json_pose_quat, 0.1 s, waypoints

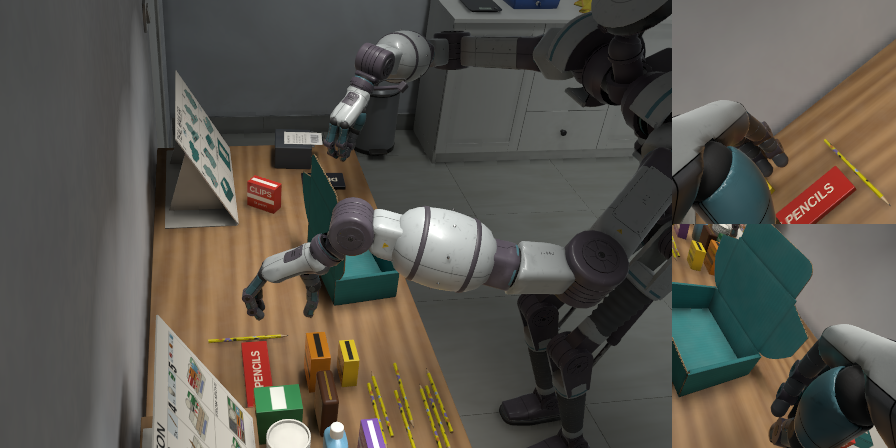R 705 -250 188, 7 5 -100, 79 61 9, 4, tips 21 46 154, 30 70 154, 6 71 154. L 972 320 170, 0 -2 -100, -97 24 -1, 75, tips 21 -10 153, 30 -106 155, 6 -106 154. Base. Camera 1208 1431 1147, -23 -79 -56, -97 24 7
{"right": {"position": [0.705, -0.250, 0.188], "rotation": [0.022, 0.441, 0.896, 0.039], "gripper": 0.004, "thumb": [0.021, 0.046, 0.154], "index": [0.030, 0.070, 0.154], "middle": [0.006, 0.071, 0.154]}, "left": {"position": [0.972, 0.320, 0.170], "rotation": [0.005, 0.617, -0.787, 0.008], "gripper": 0.075, "thumb": [0.021, -0.010, 0.153], "index": [0.030, -0.106, 0.155], "middle": [0.006, -0.106, 0.154]}, "base": [0.000, 0.000, 0.000]}

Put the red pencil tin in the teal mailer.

{"right": {"position": [0.706, -0.250, 0.187], "rotation": [0.021, 0.440, 0.897, 0.041], "gripper": 0.003, "thumb": [0.022, 0.046, 0.154], "index": [0.030, 0.069, 0.154], "middle": [0.006, 0.071, 0.155]}, "left": {"position": [1.016, 0.330, 0.100], "rotation": [-0.006, 0.664, -0.748, 0.009], "thumb": [0.021, -0.011, 0.153]}}
